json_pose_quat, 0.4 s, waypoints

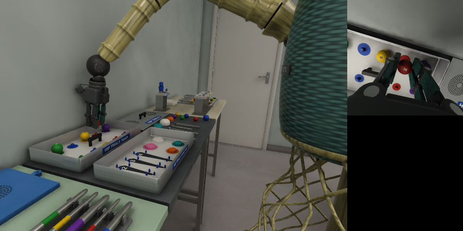R 863 -120 72, 13 -2 -99, -15 -99 0, 33. Base. Camera 403 613 320, 17 -95 -25, -98 -18 4
{"arm": {"position": [0.863, -0.120, 0.072], "rotation": [0.006, 0.995, -0.075, 0.066], "gripper": 0.033}, "base": [0.000, 0.000, 0.000]}

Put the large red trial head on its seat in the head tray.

{"arm": {"position": [0.863, -0.121, 0.041], "gripper": 0.031}}
